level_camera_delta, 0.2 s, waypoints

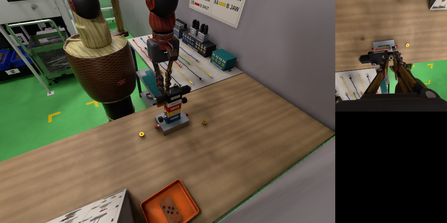R -15 369 462, 0 100 -1, -92 -1 -39, 13. Base. Camera 650, 0 74 67, 100 0 0

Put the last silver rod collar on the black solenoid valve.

R525498513501489499496 B500500500
